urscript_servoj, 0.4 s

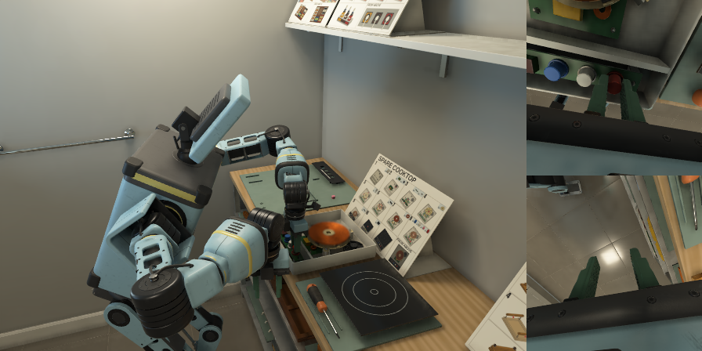R joints 150 73 -113 134 -76 90 -33, 352 -309 151, -1 1 -100, 100 5 -1, 44. L joints 127 15 -105 103 97 -76 104, 438 12 68, 1 0 -100, 31 -95 0, 18. Torso joints 410. Base. Camera 395 -1115 855, -5 91 -42, 100 3 -4
servoj([2.6209, 1.2717, -1.9765, 2.3445, -1.3252, 1.5642, -0.5794]) # right
rq_move(153) # right
servoj([2.2193, 0.2537, -1.8310, 1.8002, 1.6982, -1.3275, 1.8199]) # left
rq_move(212) # left
set_torso([0.410])
set_base([0.000, 0.000, 0.0000])

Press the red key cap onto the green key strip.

servoj([2.6198, 1.2704, -1.9769, 2.3419, -1.3254, 1.5637, -0.5809]) # right
servoj([2.2001, 0.2498, -1.8428, 1.7953, 1.6784, -1.3148, 1.8216]) # left
rq_move(254) # left
